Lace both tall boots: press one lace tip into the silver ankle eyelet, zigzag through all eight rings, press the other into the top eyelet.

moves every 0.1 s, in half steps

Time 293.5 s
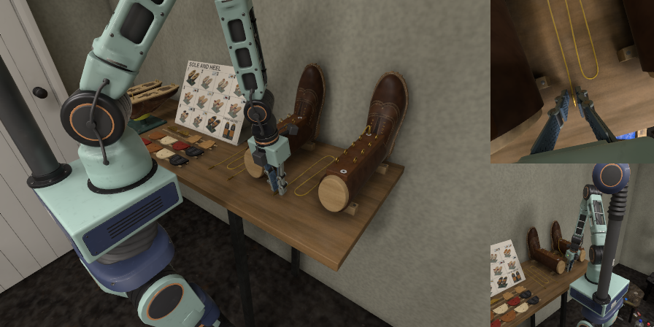C533 R513626414514598515571500429017e481473389

hold
hold
hold
hold
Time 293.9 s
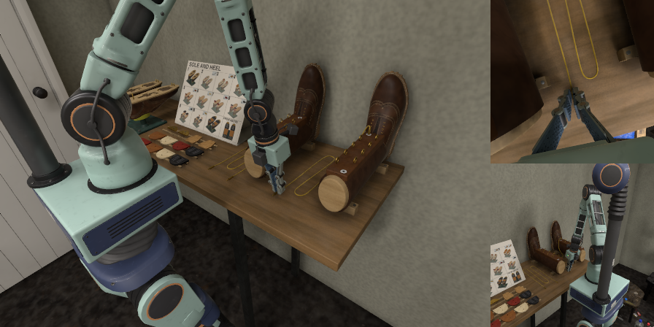C533 R513626414515598514571500429006e481473389

R500498500
R502488499
R502472499
R503448501
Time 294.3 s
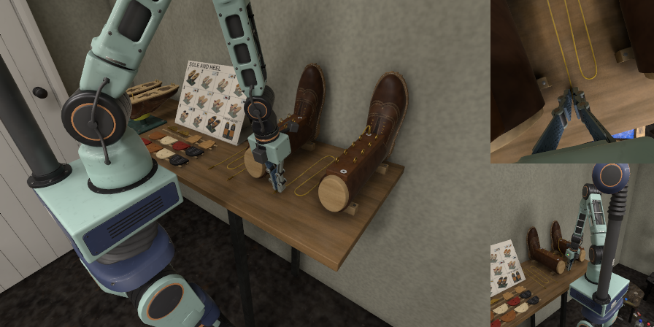C533 R514623414515598514571500429006e478471390

R508428504
R518420509500500500500
R531420515500494500500
R548424523493472505500
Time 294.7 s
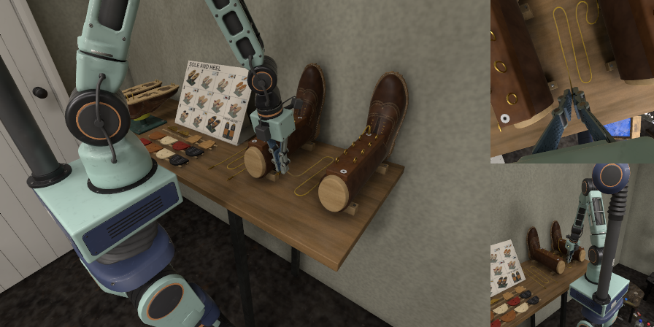C533 R517606416515598515572499431006e463462392

R566426532486448507500
R582432541483440506500
R592440544483442506500
R597448546485442505500
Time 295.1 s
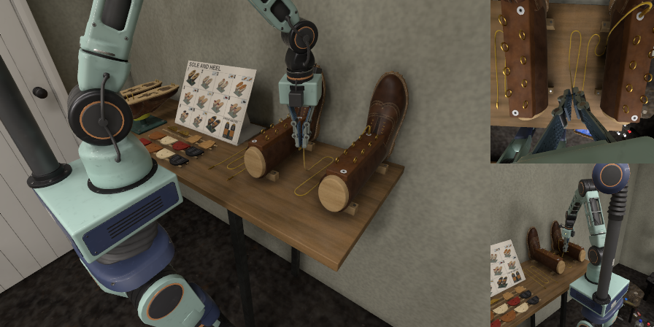C533 R534591424505600507594498465006e466465397

R594456545487442505500
R577472538499442503500
R559486528513442500500e545528488
R543494519527442497500
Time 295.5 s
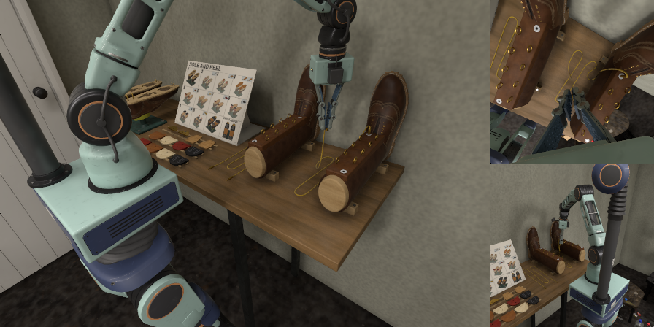C533 R550584432499600504600500503006e478474400

R536498517535442498500
R536502517540440499500
R540504518540440499500
R541506515538440499500
